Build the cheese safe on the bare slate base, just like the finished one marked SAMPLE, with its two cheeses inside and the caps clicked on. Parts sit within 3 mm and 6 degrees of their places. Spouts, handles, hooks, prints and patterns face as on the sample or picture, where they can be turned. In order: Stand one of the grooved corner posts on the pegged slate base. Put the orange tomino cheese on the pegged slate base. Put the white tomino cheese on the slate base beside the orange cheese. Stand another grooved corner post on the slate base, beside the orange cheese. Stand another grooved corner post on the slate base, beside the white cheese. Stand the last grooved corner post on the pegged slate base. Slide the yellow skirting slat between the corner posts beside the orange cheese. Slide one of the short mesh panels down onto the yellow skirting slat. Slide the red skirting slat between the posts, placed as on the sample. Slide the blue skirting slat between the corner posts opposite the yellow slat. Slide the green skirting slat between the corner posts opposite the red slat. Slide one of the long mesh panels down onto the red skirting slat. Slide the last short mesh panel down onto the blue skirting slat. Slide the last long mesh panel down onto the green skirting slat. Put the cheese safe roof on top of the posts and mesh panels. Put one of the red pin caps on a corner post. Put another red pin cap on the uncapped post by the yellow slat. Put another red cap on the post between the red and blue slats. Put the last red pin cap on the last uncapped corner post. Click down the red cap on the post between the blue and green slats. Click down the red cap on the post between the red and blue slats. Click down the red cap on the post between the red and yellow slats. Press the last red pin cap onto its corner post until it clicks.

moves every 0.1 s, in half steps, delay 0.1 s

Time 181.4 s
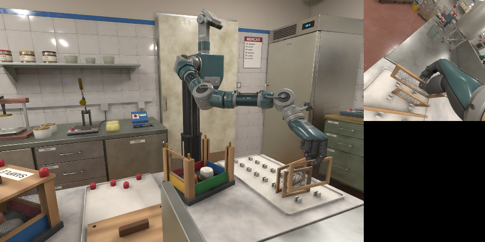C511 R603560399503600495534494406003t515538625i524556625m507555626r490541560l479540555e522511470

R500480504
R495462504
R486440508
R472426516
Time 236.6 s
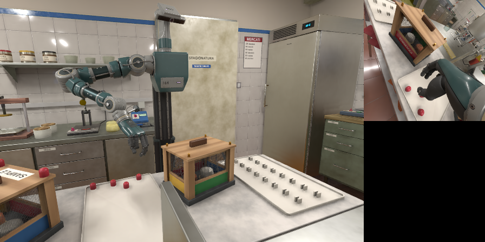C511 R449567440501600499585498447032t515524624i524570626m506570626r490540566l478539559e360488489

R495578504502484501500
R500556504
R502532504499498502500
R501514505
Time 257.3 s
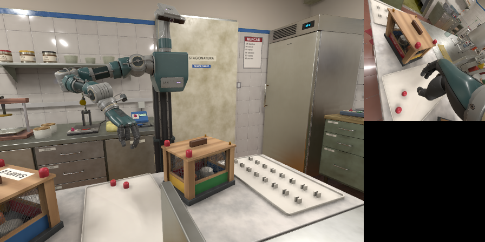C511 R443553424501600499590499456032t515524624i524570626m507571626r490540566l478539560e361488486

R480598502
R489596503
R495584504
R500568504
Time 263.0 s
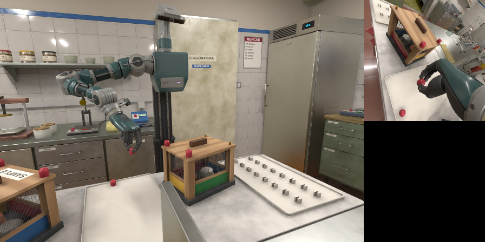C511 R447556427500600500590500456015t515531624i524560626m507560625r490543556l478542551e362492486

R590454536
R596466539
R599478541
R602486541e566560456
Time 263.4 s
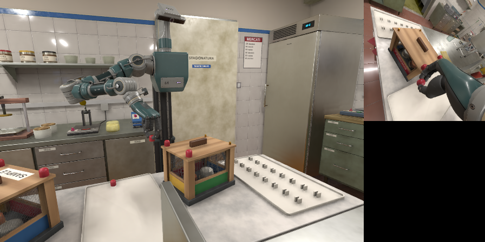C511 R468545435500600500590500456015t515531624i524560626m507560625r490543556l478542551e370502480

R602492541e575558457
R601494542
R601496542
R599496541
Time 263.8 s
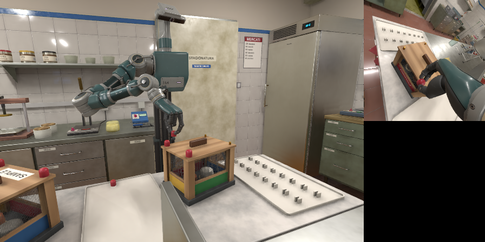C511 R489543444500600500590500456015t515531624i524560626m507560625r490543556l478542551e387516470

R599496541
R597498540
R591498539
R578498533
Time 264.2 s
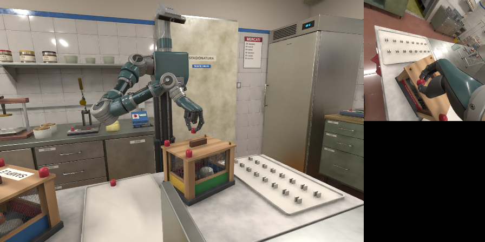C511 R510543452500600500590500456015t515531624i524560626m507560625r490543556l478542551e409525464

R559498526
R538502518
R519508511
R507510504
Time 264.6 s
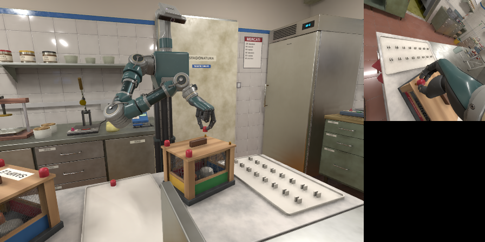C511 R521543457500600500590500456015t515531624i524560626m507560625r490543556l478542551e423529462

R501506503
hold
hold
hold
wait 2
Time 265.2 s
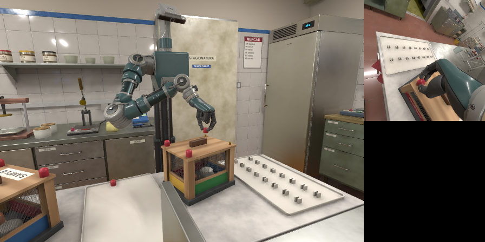C511 R522544457501600500590500456015t515531624i524560626m507560625r490543556l478542551e424529463

R501502503
hold
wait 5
R501506503
R501512503
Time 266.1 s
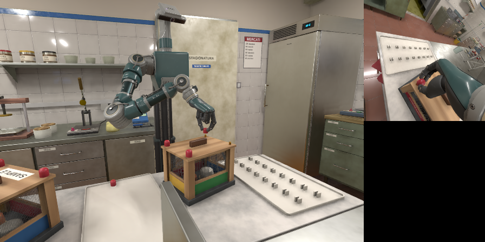C511 R521544457501600500590500456015t515531624i524560626m507560625r490543556l478542551e423529463

R501514503497500501500
R501512503
R502512504
R503510502
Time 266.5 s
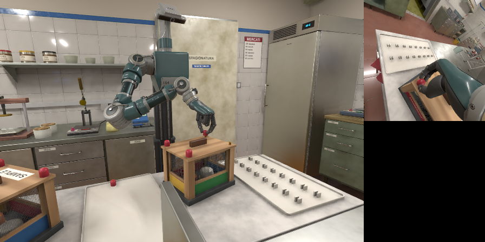C511 R521547457500600499590499456015t515531624i524560626m507560625r490543556l478542551e423530464

R502506501
hold
R501500503
hold
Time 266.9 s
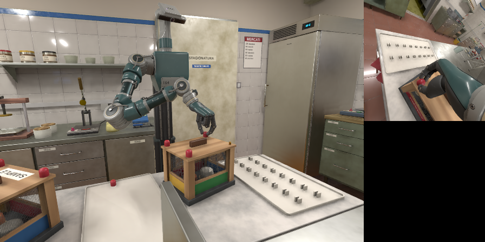C511 R521549456500600499590499456015t515531624i524560626m507560625r490543556l478542551e422531464

Rt501510497i499494498m499495498
Rt500503499i500498499m500498499
R501502503t500499500i500501500m500501500
Rt500499500i500502500m500502500
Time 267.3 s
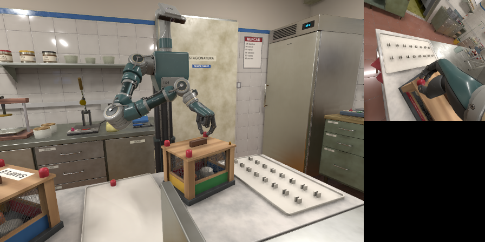C511 R521549456501600499590499456016t515530624i525560626m506560625r490543556l478542551e422531464

Rt500499500i500502500m500502500
Rt500498500i500503500m500503500
Rt500494500i500507500m500506500r500499501l500499501
Rt500495500i499507500m500506500r500499502
Rt500498500r500498506l501498505
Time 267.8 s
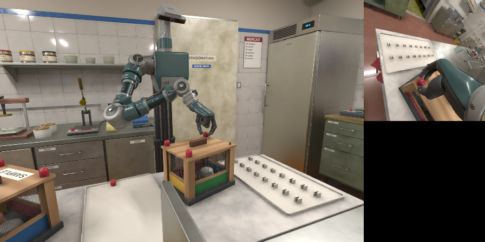C511 R521549456500600499590499456026t515525624i524566626m506566625r490543556l478541551e422531465

R502496504r500499504l501499504
R502480504r500499507l501499506
R501464503t500499500i500501500m500502500r500499505
R489460498l500499504
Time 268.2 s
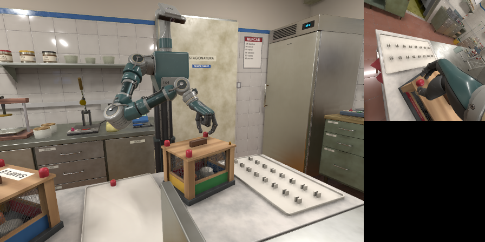C511 R521546456500600499590499456030t515524624i524569626m506569625r490541563l479540557e423530464

R473462495l500500502
R444474487r500500501
R421486480
R404500477
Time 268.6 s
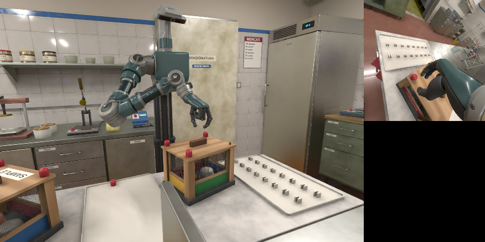C511 R513540454501600499590499456032t515524624i524570626m506570625r490540566l478539560e418527462

R398508476
R396514475
R397518473
R399522474
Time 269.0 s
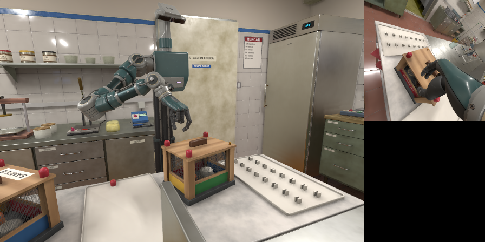C511 R490542448501600499590499456032t515523624i524570626m506570625r490540566l478539560e394520468

R399522474
R399524474
R399526474
R399530474
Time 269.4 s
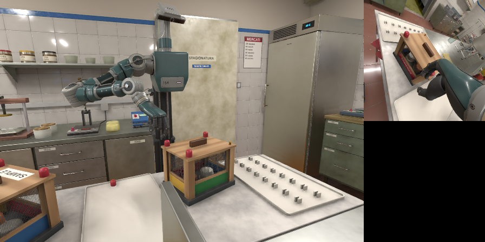C511 R468547441501600499590499456032t515523624i524570626m506570625r490540566l478539560e371506480

R401532475
R403538474
R405544475
R409552477
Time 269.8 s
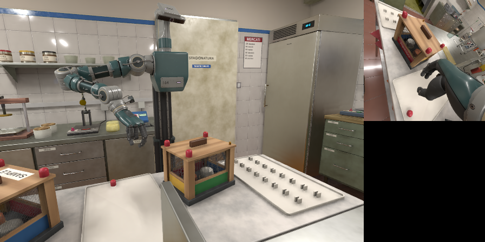C511 R446555435501600499590499456032t515523624i524570626m506570625r490540566l478539560e360486488

R414560480
R424570482
R437580485
R459580491
